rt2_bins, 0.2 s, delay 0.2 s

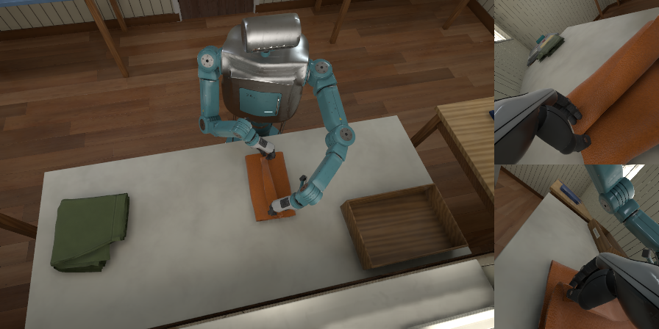R 394 70 58, 1 7 -100, 15 99 7, 0, tips 17 42 123, 21 58 125, 5 56 124. L 640 167 37, -3 10 -99, -33 94 10, 32, tips 15 -24 125, 21 -71 125, 4 -70 125. Base. Camera 1031 51 1208, -45 -5 -89, -16 99 3

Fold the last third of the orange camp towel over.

0 128 128 128 128 128 128 255 128 128 128 128 128 128 128 128 128 126 134 128 128 128 128 170 128 128 128 128 128 128 128 128 128 128 128 128
